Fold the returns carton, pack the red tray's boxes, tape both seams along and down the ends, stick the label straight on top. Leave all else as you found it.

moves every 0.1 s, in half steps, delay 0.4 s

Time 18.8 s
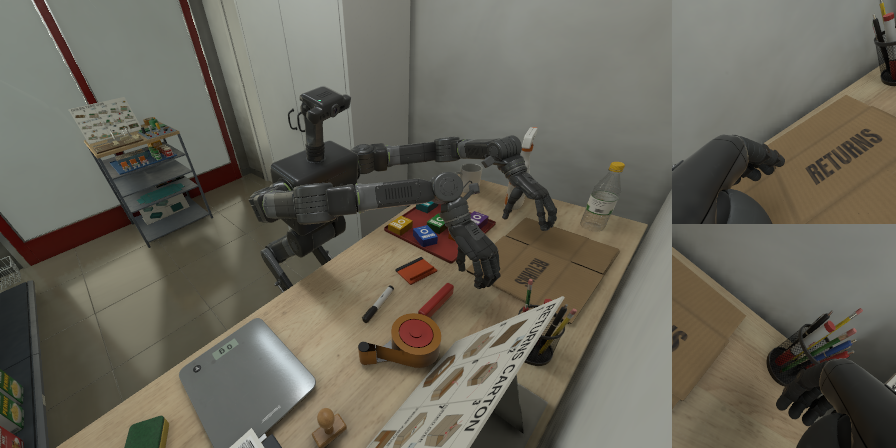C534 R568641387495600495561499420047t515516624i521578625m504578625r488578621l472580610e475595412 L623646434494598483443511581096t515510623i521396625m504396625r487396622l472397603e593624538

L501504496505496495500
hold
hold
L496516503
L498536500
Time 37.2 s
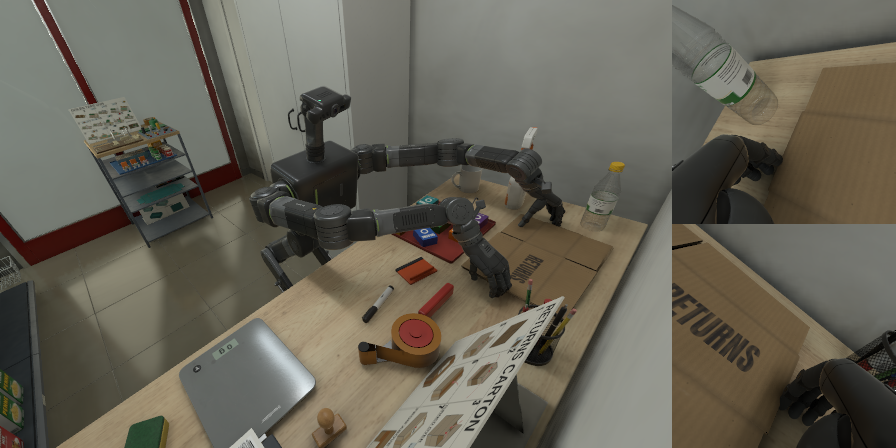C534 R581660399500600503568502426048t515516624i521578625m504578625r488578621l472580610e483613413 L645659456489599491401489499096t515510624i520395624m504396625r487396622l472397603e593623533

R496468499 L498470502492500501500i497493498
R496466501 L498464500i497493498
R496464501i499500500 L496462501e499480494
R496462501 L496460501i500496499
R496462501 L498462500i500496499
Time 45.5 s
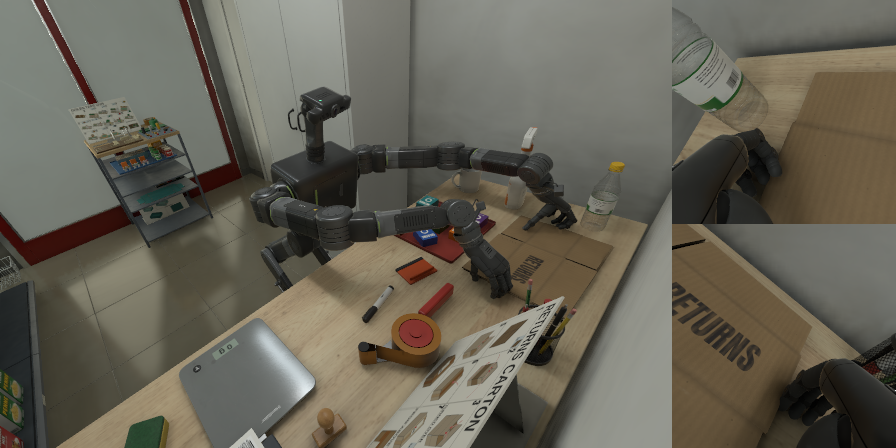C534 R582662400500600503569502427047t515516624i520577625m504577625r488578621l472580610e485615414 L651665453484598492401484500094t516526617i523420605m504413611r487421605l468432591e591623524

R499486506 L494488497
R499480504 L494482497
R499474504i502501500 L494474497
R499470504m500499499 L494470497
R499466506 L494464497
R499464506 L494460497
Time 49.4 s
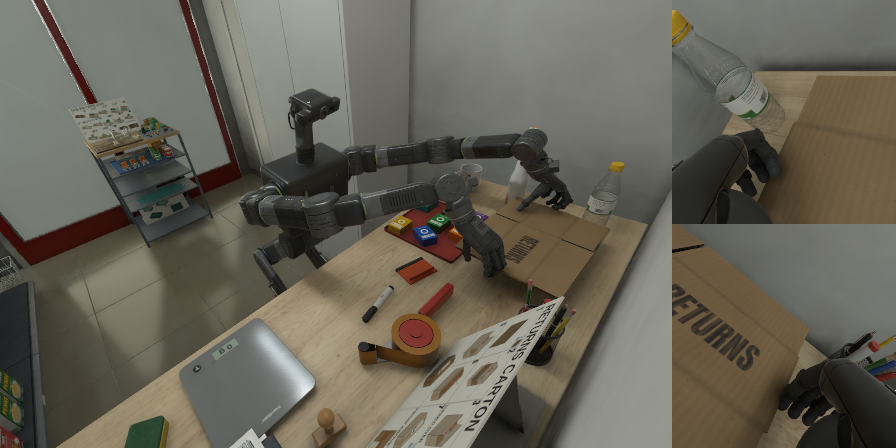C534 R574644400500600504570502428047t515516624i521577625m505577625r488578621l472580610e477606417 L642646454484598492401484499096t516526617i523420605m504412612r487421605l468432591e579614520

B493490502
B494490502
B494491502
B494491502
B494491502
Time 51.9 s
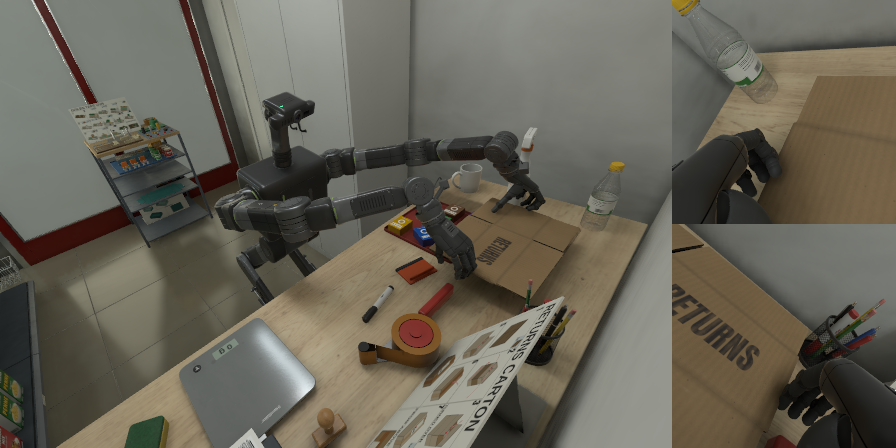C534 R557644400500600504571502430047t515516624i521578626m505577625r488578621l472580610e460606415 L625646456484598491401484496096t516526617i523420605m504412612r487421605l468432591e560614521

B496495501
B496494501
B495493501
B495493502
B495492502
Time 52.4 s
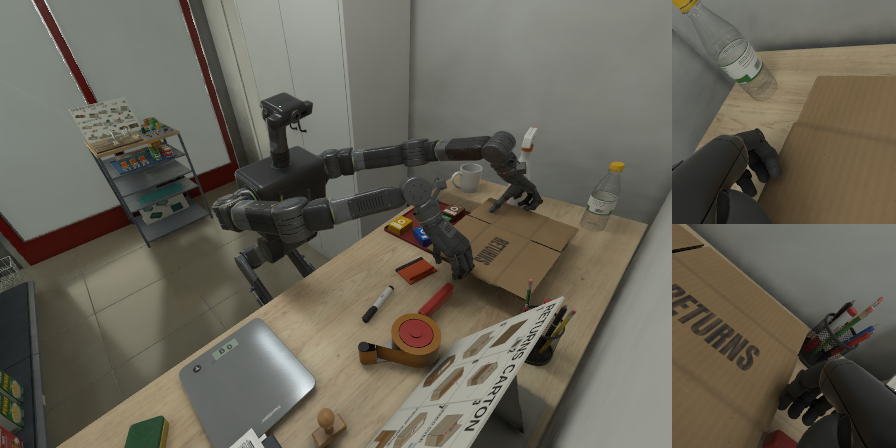C534 R555643400500600504572502430047t515516624i521578626m505577625r488578621l472580610e458606414 L622646457484598491401484496096t516526617i523420605m504412612r487421605l468432591e558614521

Ri501500499 B495492502
B494491502
B494491502
B494490502
Ri501501501 B494491502
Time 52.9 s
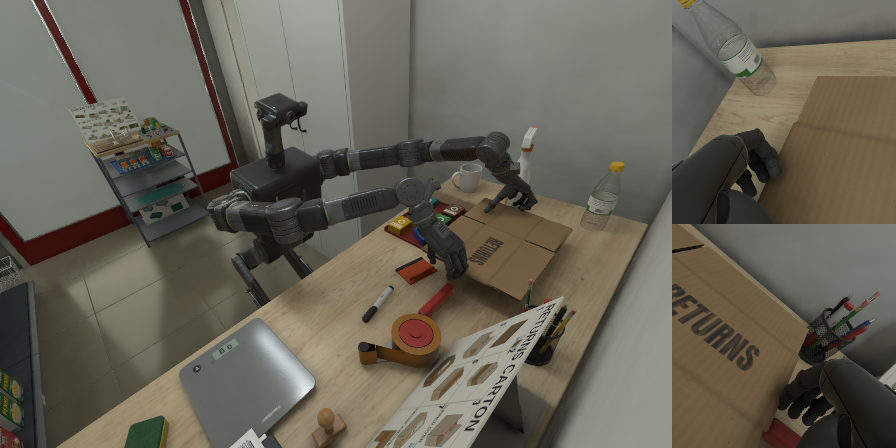C534 R551643400500600504572502431047t515516624i521578625m505577625r488578621l472580610e454606414 L618646457484598491401484496096t516526617i523420605m504412612r487421605l468432591e553614521

B493491502
B493491502
B494490502
B494490502
B494491502
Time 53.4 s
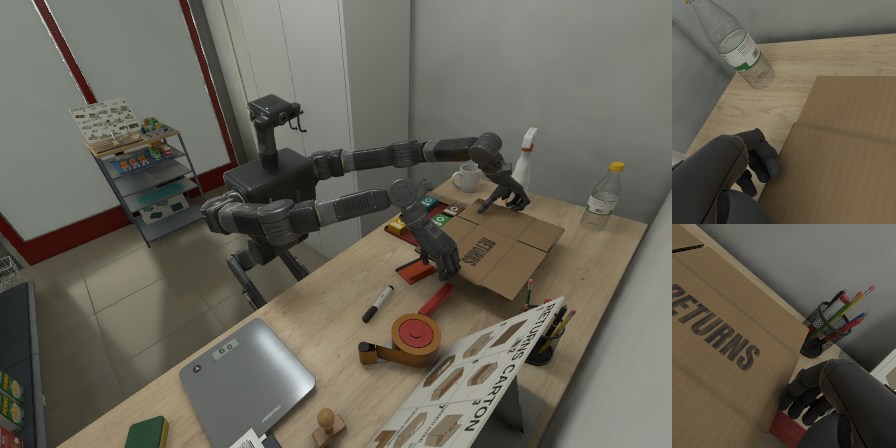C534 R547643400500600504572502431047t515516624i521578625m505577625r488578621l472580610e449606413 L613646457484598491401484495096t516526617i523420605m504412612r487421605l468432591e547614521

B494492502
B495492502
Ri502500500 B495492502
B495493501
B495493501
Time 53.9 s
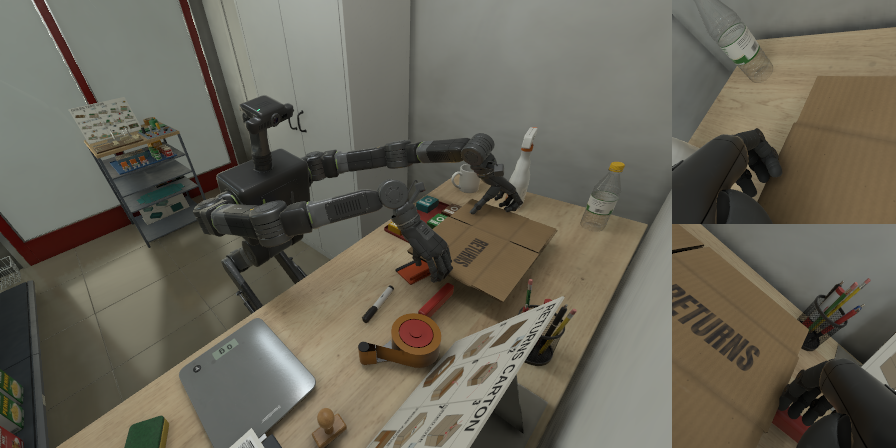C534 R542644400500600504573502432047t515516624i521578625m505577625r488578621l472580610e444606412 L608646458484598491401484494096t516526617i523420605m504412612r487421605l468432591e542614521

B496494501
B497495502
Ri501501500 B497496501
B498496501
B498497500
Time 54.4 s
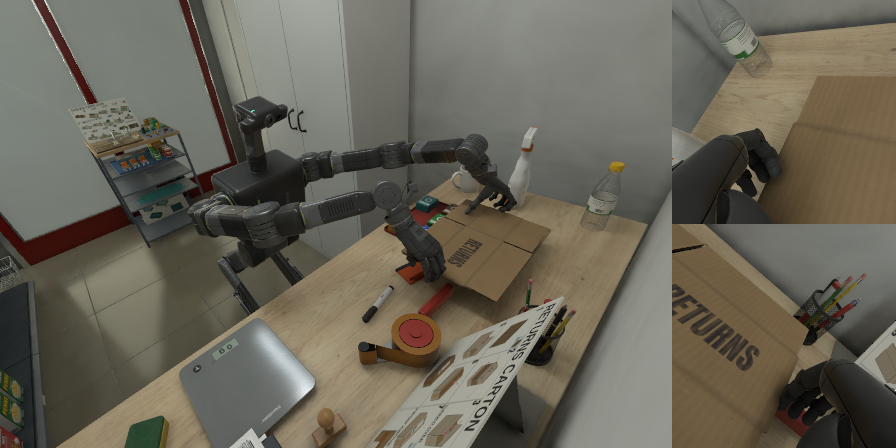C534 R538643400500600504573502432047t515516624i521577625m505577625r488578621l472580610e441606412 L604646458484598491402484494096t516527617i523420605m504412612r487421605l468432591e537614521

hold
hold
B500499501
hold
B499498501
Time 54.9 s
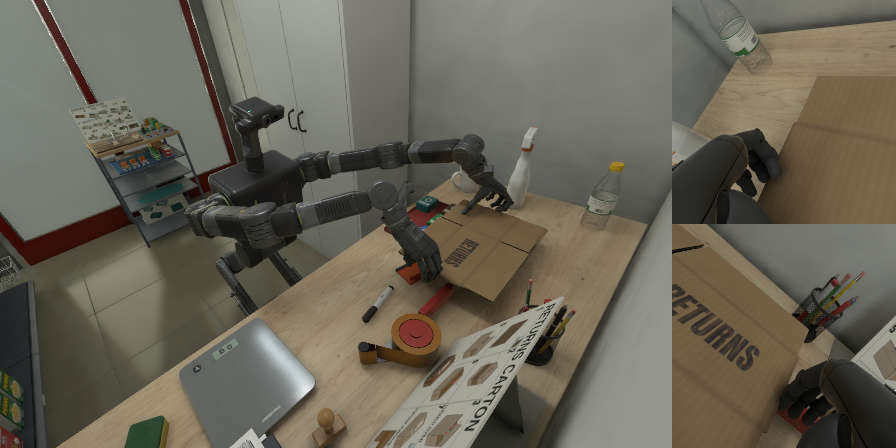C534 R536644400500600504573502432047t515516624i521577625m505577625r488578621l472580610e439606412 L602646458484598491402484493096t516527617i523420605m504412612r487421605l468432591e535614521

B498498500
B497496500
B497496501
Ri501501500 B496495501
B496494501
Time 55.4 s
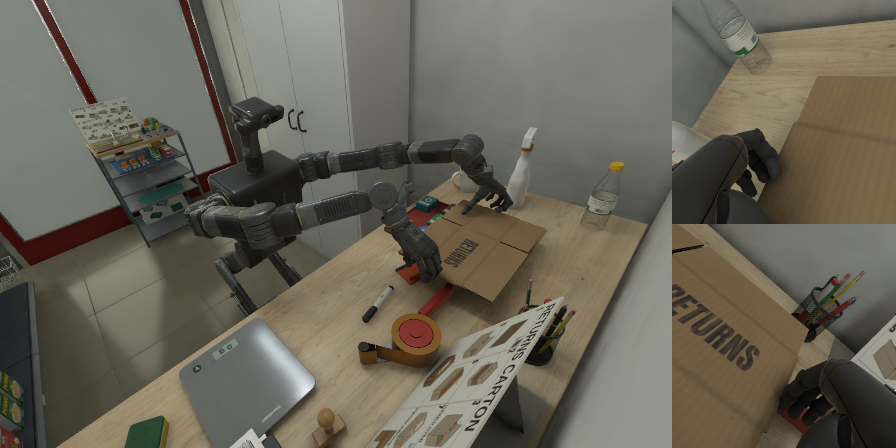C534 R536644400500600504574502432047t515516624i521577625m505577625r488578621l472580610e438606411 L601646458484598491402484493096t516527617i523420605m504412612r487421605l468432591e535614521

B496493501
B496493502
B495492502
B494492502
B494491502
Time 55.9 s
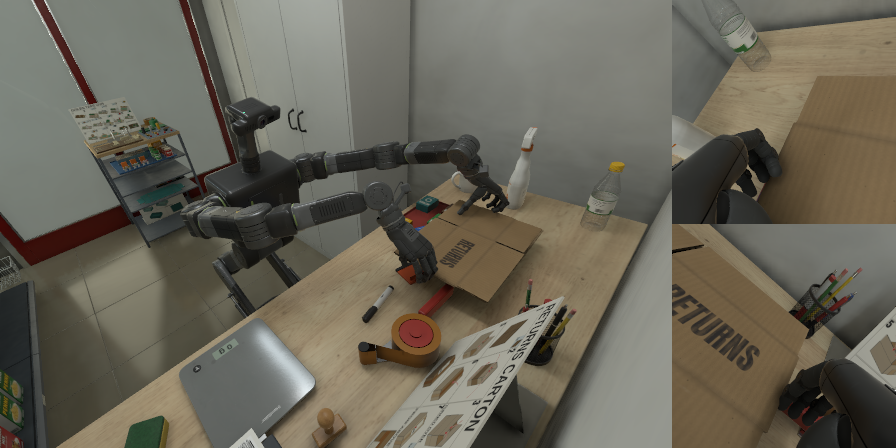C534 R533643400500600504574502433047t515516624i521578625m505577625r488578621l472580610e435606411 L598646458484598491402484493096t516527617i523420605m504412612r487421605l468432591e531614520

B494491502
B494491502
B493491502
B494491502
Ri502501500 B494490502
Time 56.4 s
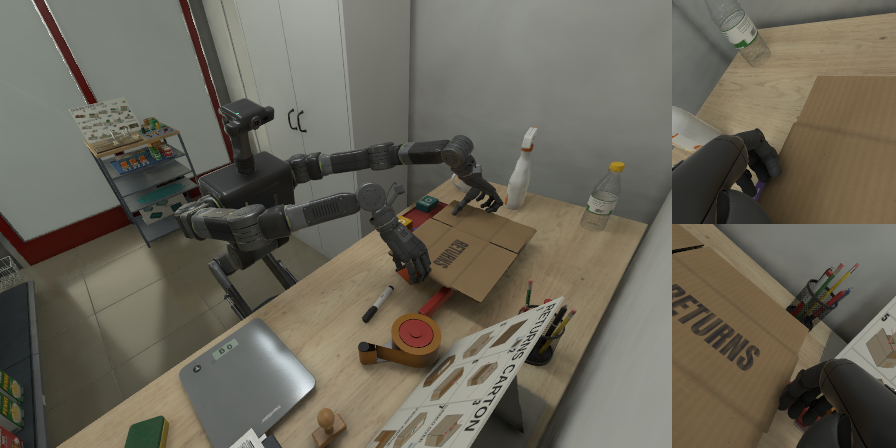C534 R529643400500600504574502433047t515516624i521578625m505577625r488578621l472580610e431606410 L593646459485598491402484492096t516527617i523420605m504412612r487421605l468432591e526614520

B494490502
B493491502
B494491502
B494491502
Ri501501501 B495492502
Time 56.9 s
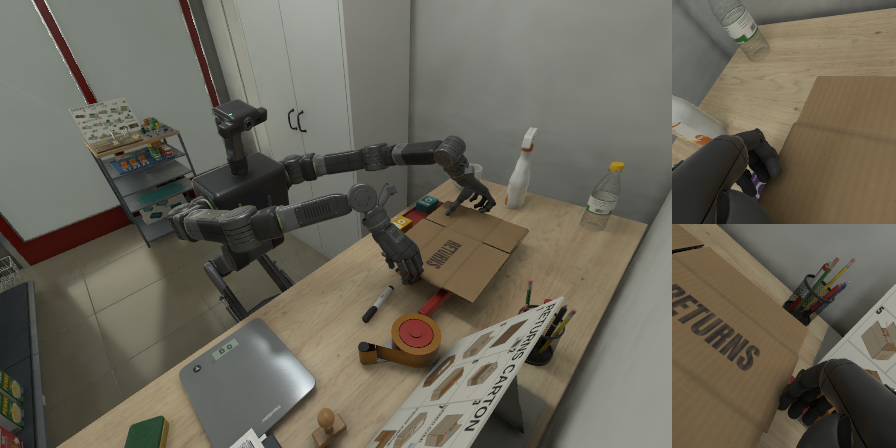C534 R523644399500600504575502434047t515516624i521578625m505577625r488578621l472580610e426606409 L588646459485598491402484491096t516527617i523420605m504412612r487421605l468432591e521614520

B495493501
B495493501
Ri501500500 B495493501
B496494502
B497495501
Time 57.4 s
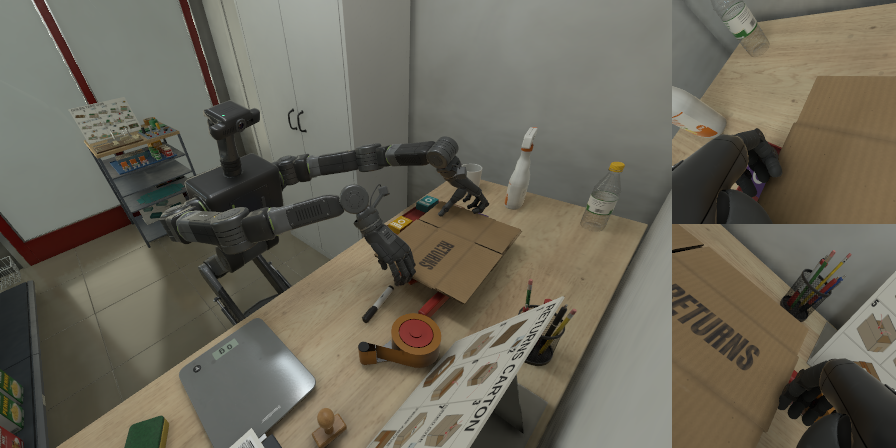C534 R519643399500600504575502434047t515516624i521578626m505577625r488578621l472580610e422606408 L583646459485598490402484491096t516527617i523420605m504412612r487421605l468432591e515614520

B497496501
B498496501
B498497501
Ri502500499
hold
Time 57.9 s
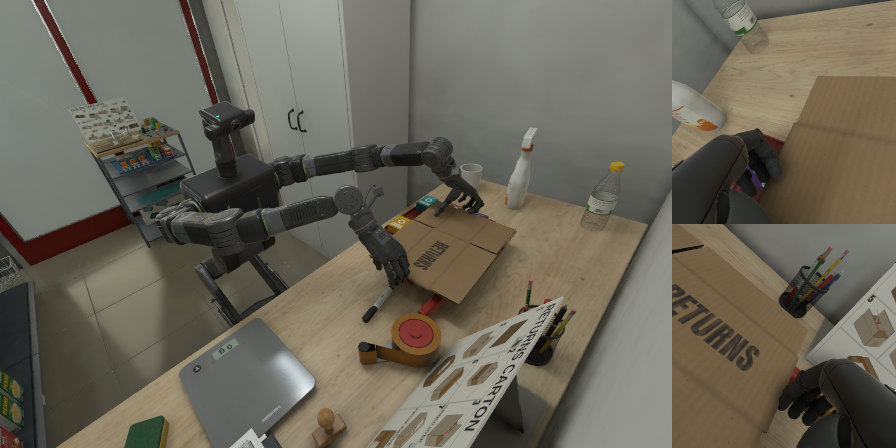C534 R516643399500600504575502434047t515516624i521578626m505577625r488578621l472580610e419606408 L580646459485598490402484491096t516527617i523420605m504412612r487421605l468432591e512614520

B500499500
hold
Ri501501500 B499498500
B498498501
Ri501502500 B497496501
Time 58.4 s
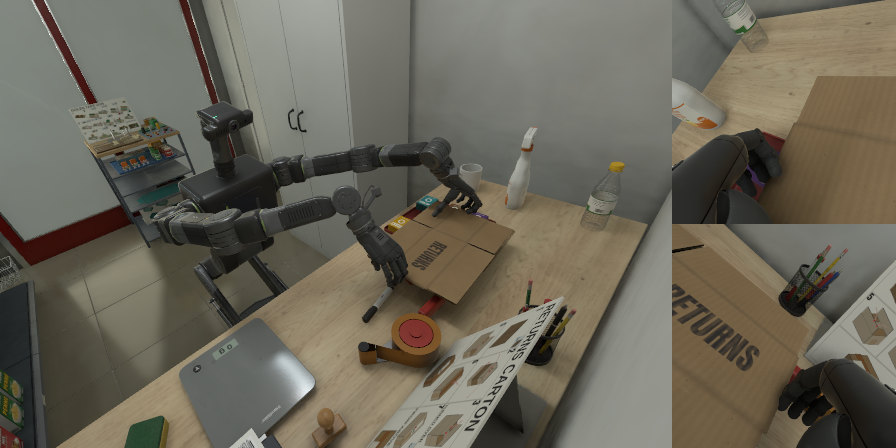C534 R516643399500600503576502435047t515516624i521577625m505577625r488578621l472580610e418606408 L579646459485598490402484490096t516527617i523420605m504412612r487421605l468432591e511614520

Ri501502501 B497495501
B496495501
B496494501
B496493501
B495493502
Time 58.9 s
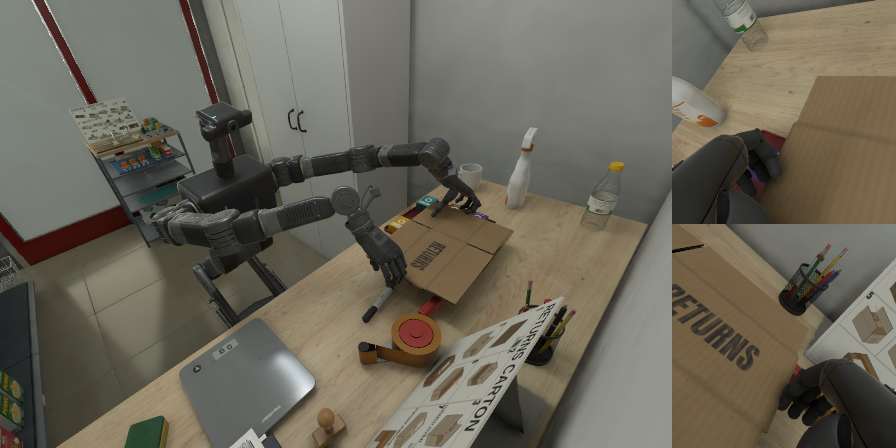C534 R514643399500600503576502435047t515516624i521578625m505577625r488578621l472580610e416606407 L578646459485598490402484490096t516527617i523420605m504412612r487421605l468432591e509614520

B495493502
Ri501500500 B494492502
B494491502
B494491502
B494491502
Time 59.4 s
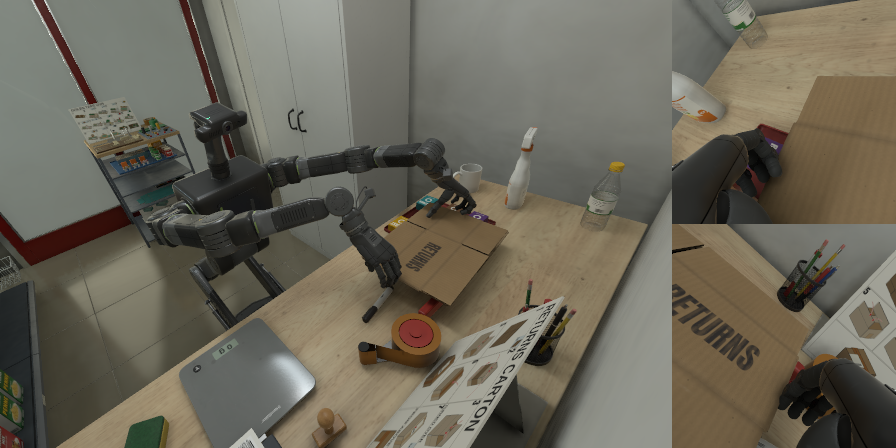C534 R511644399500600504576502435047t515516624i521578626m505577625r488578621l472580610e413606407 L574646459485598490402484490096t516527617i523420605m504412612r487421605l468432591e505614519

B494490502
Ri502500500 B493490502
B494490502
B494491502
B494491502
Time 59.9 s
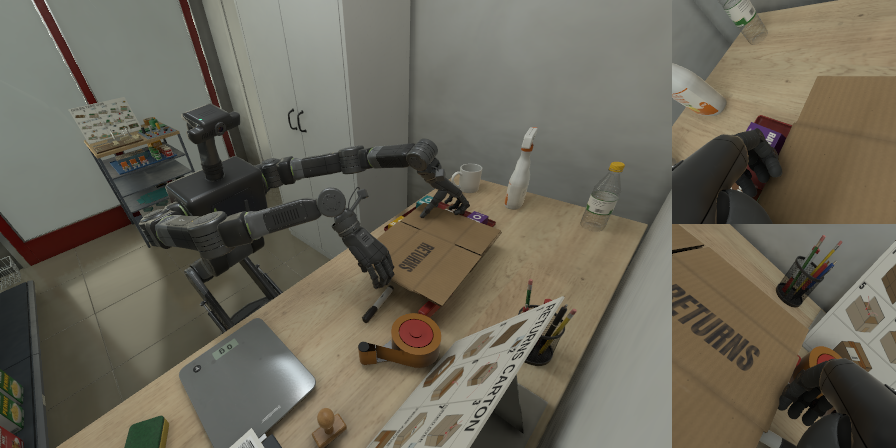C534 R506644399500600504577502436047t515516624i521578626m505577625r488578621l472580610e408606406 L568646460485598490402484489096t516527617i523420605m504412612r487421605l468432591e499614519

B494491502
B494491502
B494492502
B495493501
B495493501
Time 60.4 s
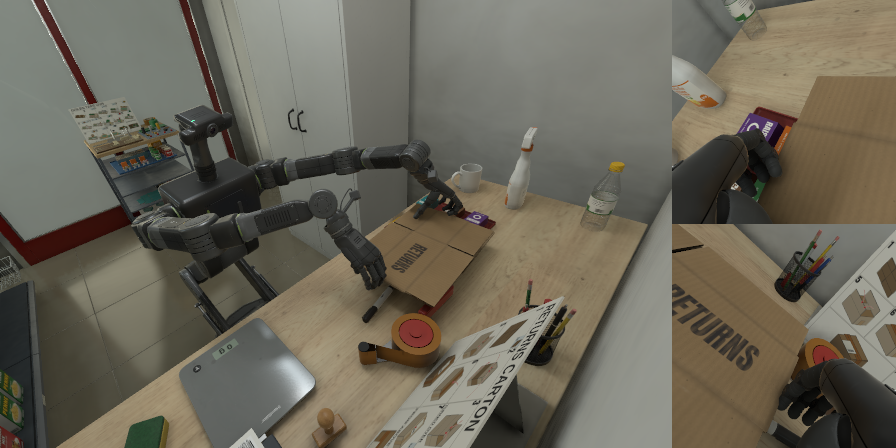C534 R501643398500600503577502436047t515516624i521577626m505577625r488578621l472580610e403606405 L563646460485598490402484488096t516527617i523420605m504412612r487421605l468432591e494614519

B496493501
B496494502
B497495501
Ri501501499 B497496501
B498497501
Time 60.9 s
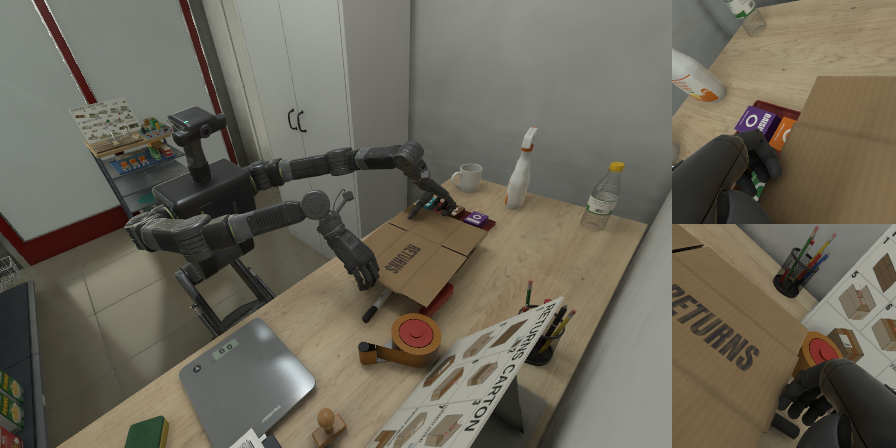C534 R497644398500600504577502437047t515516624i521577626m505577625r488578621l472580610e399606404 L559646460485598490402484488096t516527617i523420605m504412612r487421605l468432591e489614518

B498498501
hold
Ri501501501
B500499500
hold
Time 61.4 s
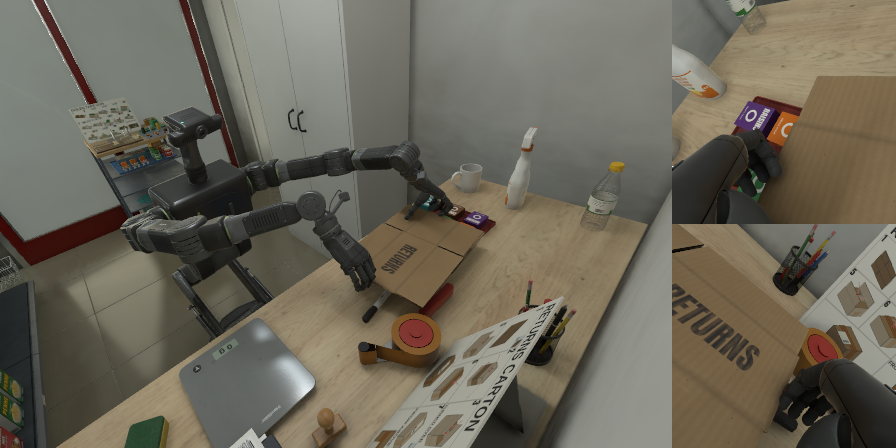C534 R495643398500600504578502437047t515516624i521578624m505577625r488578621l472580610e397606403 L557646460485598490402484487096t516527617i523420605m504412612r487421605l468432591e487614518

B499498500
B498497501
Ri501500500 B497496501
B497495501
B496494501
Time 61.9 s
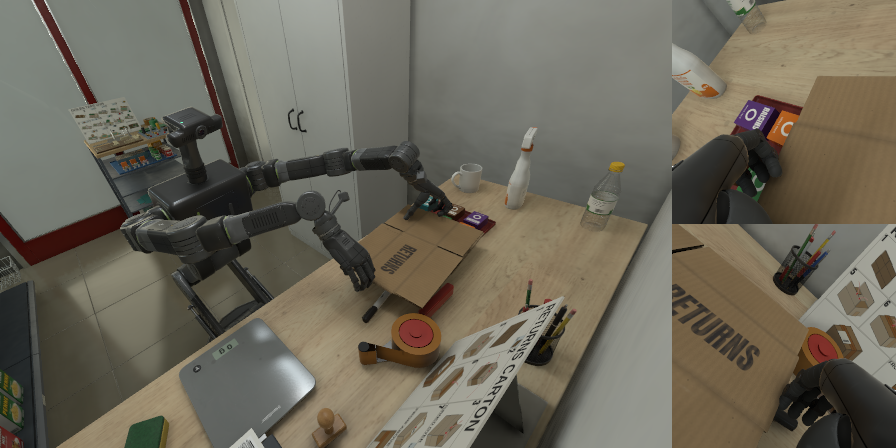C534 R495644397500600504578502437047t515516624i521578625m505577625r488578621l472580610e397606403 L557646460485598490402484487096t516527617i523420605m504412612r487421605l468432591e486614518

B496494502
B495493502
B495493501
B494492501
B494492502
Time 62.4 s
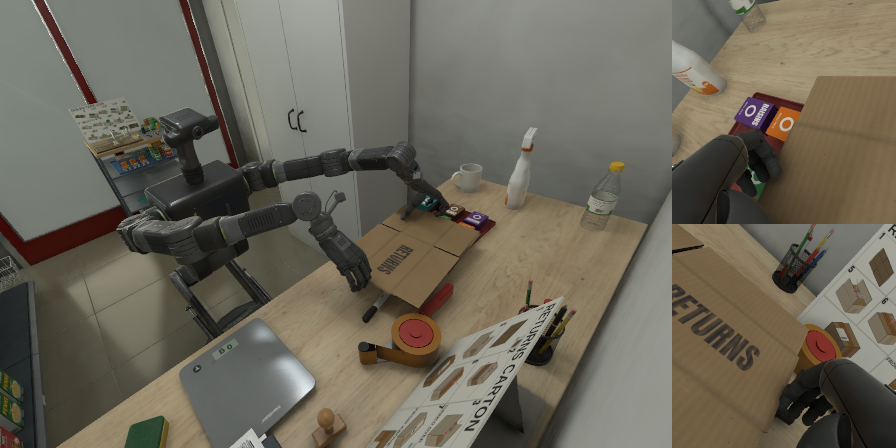C534 R492643397500600504578502437047t515516624i521578625m505577625r488578621l472580610e394606402 L553646460485598490402484487096t516527617i523420605m504412612r487421605l468432591e483614518

B494491502
B494491502
B494491502
B494491502
B494490502
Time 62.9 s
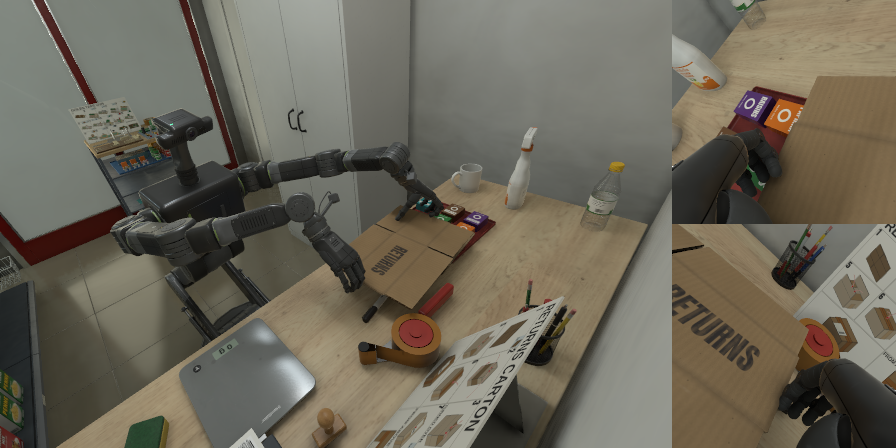C534 R488643397500600504578502438047t515516624i521578625m505577625r488578621l472580610e390606402 L549646460485598490402484486096t516527617i523420605m504412612r487421605l468432591e478614517

B494490502
B494491502
B494491502
B494491502
B494491502
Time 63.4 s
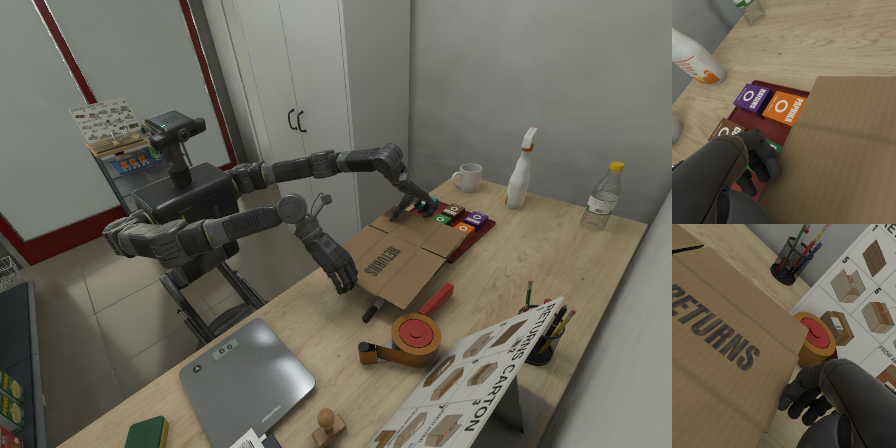C534 R483643397500600504579502438047t515516624i521578625m505577625r488578621l472580610e385606400 L544646460485598490402484486096t516527617i523420605m504412612r487421605l468432591e473614517

B494492502
B495493502
B496493501
Ri502500500 B496494501
Ri502500501 B496494501
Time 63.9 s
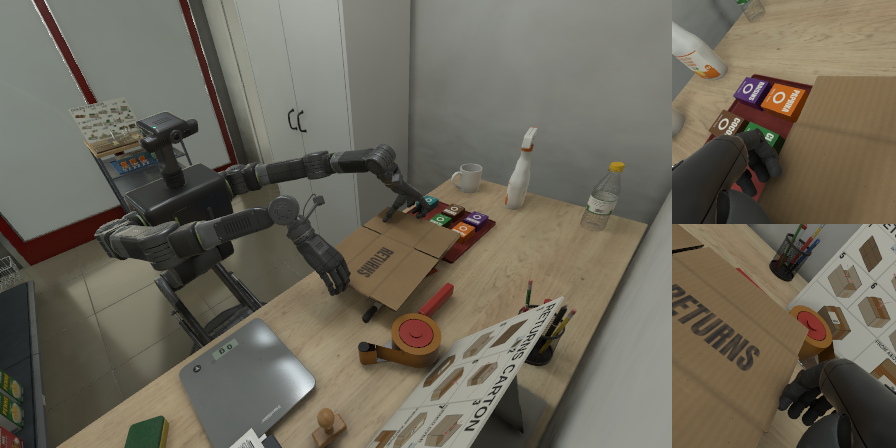C534 R479644396500600504579502439047t515516624i521578625m505577625r488578621l472580610e380606399 L539646460485598490402484485096t516527617i523420605m504412612r487421605l468432591e467614516

B497495501
B497496501
Ri502501500 B498497501
hold
B499499500
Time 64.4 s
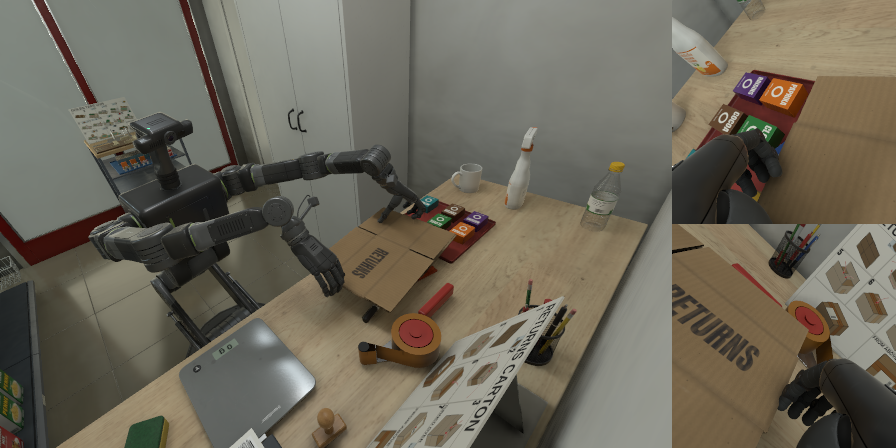C534 R475644396500600504579502439047t515516624i521577626m505577625r488578621l472580610e377606398 L535646460485598489403484484096t516527617i523420605m504412612r487421605l468432591e463614516

hold
Ri501501499 B499499500
hold
Ri501502499 B499498501
Ri501502500 B498497501
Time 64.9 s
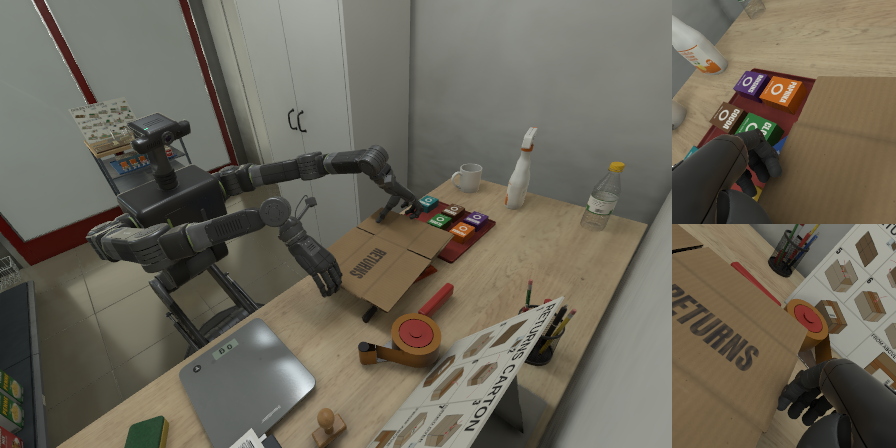C534 R475644395500600504579502439047t515516624i522577626m505577625r488578621l472580610e376606398 L534646460485598489403484484096t516527617i523420605m504412612r487421605l468432591e462614516

B497495501
B497495501
B496494501
B496494501
Ri501500501 B495493502
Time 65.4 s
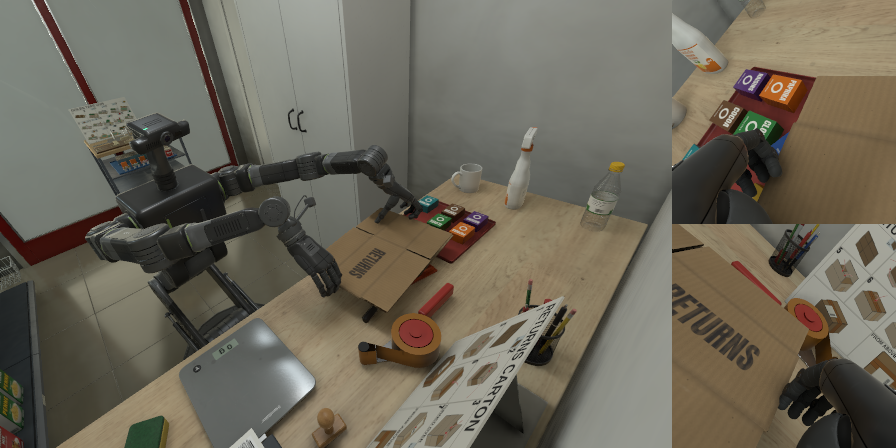C534 R473644395500600504580502439047t515516624i521578625m505577625r488578621l472580610e375606398 L533646460485598489403484484096t516527617i523420605m504411612r487421605l468432591e461614515

B495493502
B494492502
B494491501
B494491502
Ri501500500 B494491502
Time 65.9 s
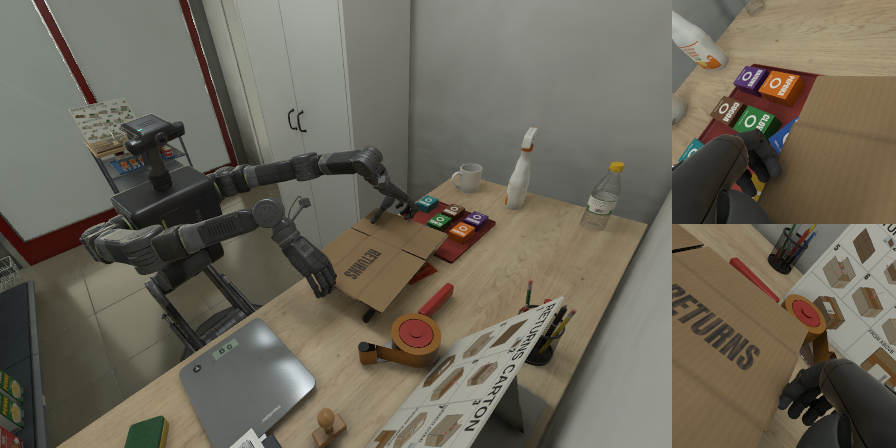C534 R470644395500600504580502440047t515516624i521578626m505577625r488578621l472580610e372606397 L529646460485598489403484484096t516527617i523420605m504412612r487421605l468432591e457614515

B494491502
B494490502
B494490502
B494490502
Ri501501499 B494491502
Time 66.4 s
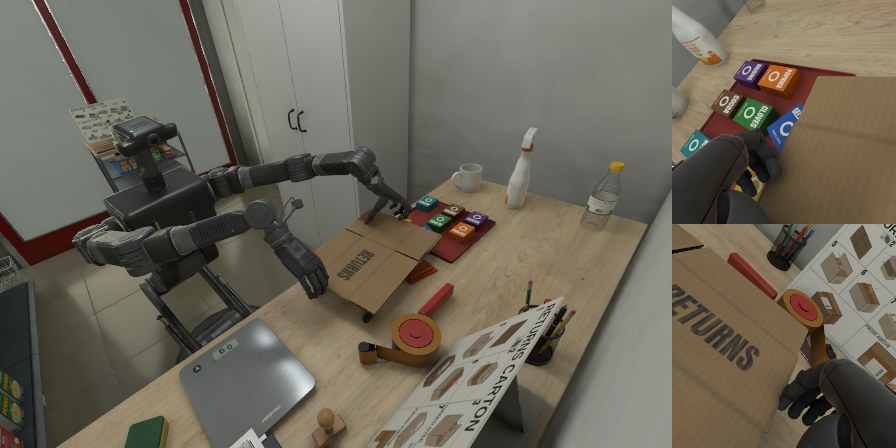C534 R465643394500600504580502440047t515516624i521577626m505577625r488578621l472580610e367606396 L524646459485598489403484483096t516527617i523420605m504412612r487421605l468432591e451614514

B494491502
B494491502
B494492502
B494492502
B495493502
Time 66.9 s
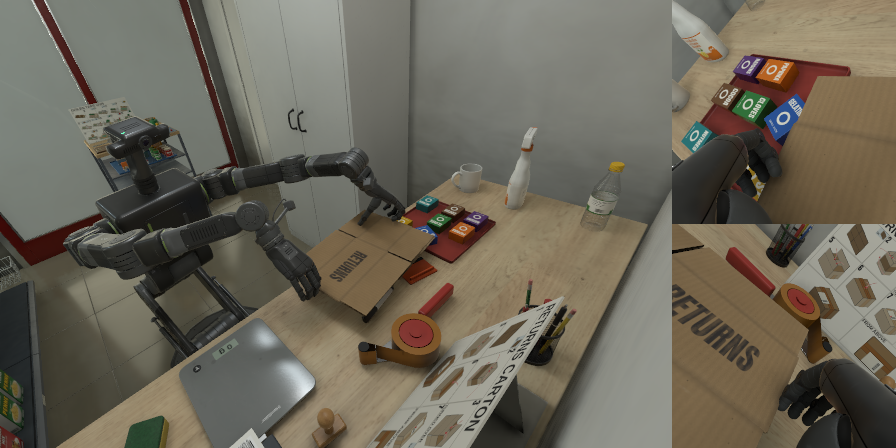C534 R461643394500600504581502441047t515516624i521577625m505577625r488578621l472580610e362606394 L519646459486598489403484482096t516527617i523420605m504412612r487421605l468432591e446614513

Ri502500501 B496493501
B496494501
B496495501
B497496501
Ri501501500 B498497501
